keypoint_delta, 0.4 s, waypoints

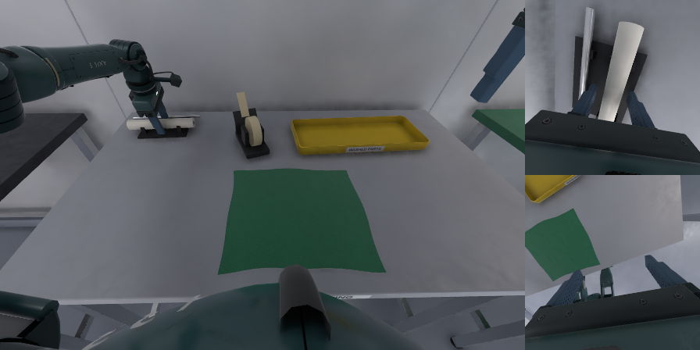R 325 107 240, 0 100 0, 99 0 -14, 110. L -316 357 584, -1 98 20, 7 20 -98, 54. Base. Head 8 45. Camera 390, 0 71 70, 100 0 0

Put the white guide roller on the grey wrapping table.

R500500500 L500500500497492541503508460 B500500500
